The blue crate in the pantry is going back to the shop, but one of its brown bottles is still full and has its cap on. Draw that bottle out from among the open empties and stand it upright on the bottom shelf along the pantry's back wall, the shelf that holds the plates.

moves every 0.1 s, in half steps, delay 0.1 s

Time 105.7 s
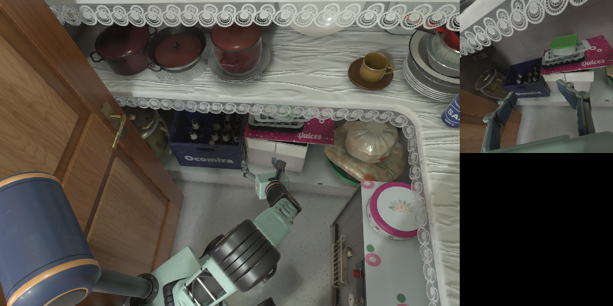C562 R496746371476558578597519516098e491631272

R437554563489498492496
R438556564489498492500
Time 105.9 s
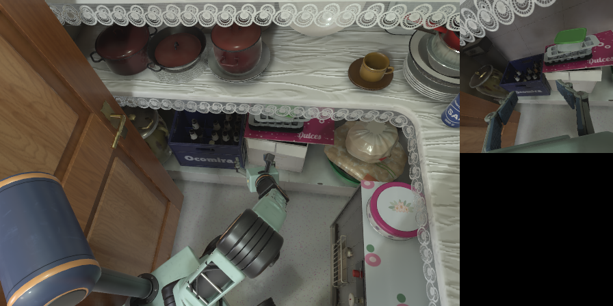C562 R489752377477562575597516516095e493633277

R437556563487498491497
R437556563487498491500
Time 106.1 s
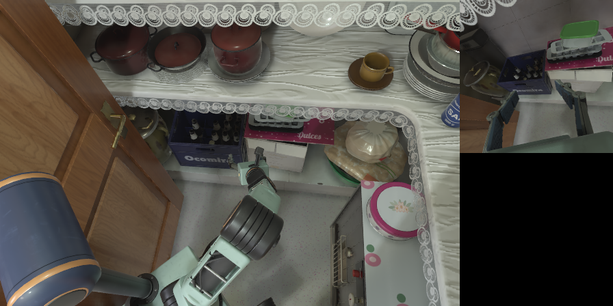C562 R480760386479568570598513517088e493638290

R437556563489496492497
R438558564489496492500
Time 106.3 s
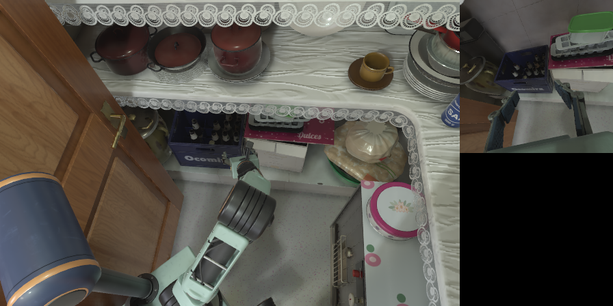C562 R475764391480571568598512517087e492639294

R438556564487498491496
R438554561487498491500
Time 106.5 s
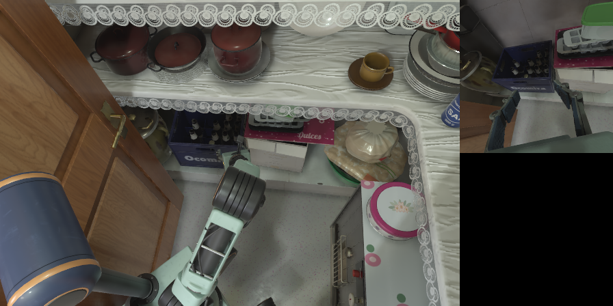C562 R467772399481575563598509519081e485645309

R437556563489498492497
R440554562490498490500
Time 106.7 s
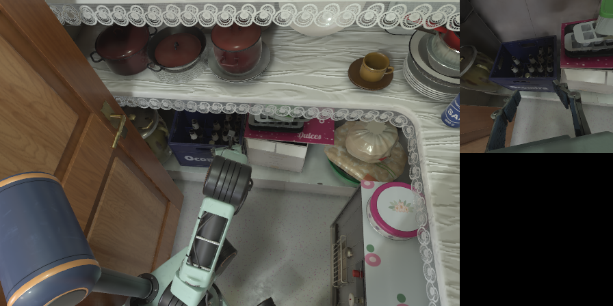C562 R460778406483579559598507519078e478649317

R438554564490498490497
R441552561489498492500
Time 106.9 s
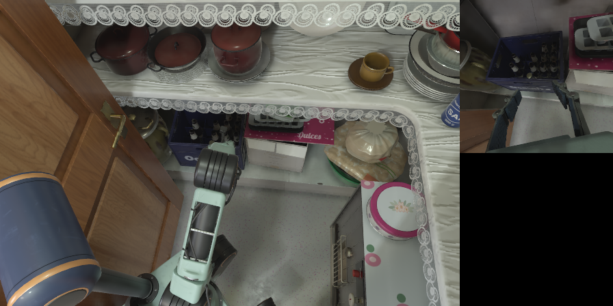C562 R454783411484581557598505520076e474652321

R446550557490498493500
R456540547492498494500
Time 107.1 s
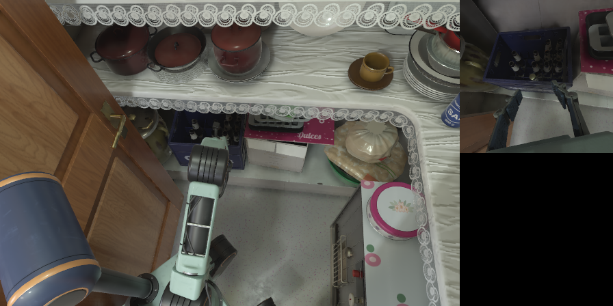C562 R446790419487584552598503521075e466661330

R467530535495498494500
R477520525496500495500
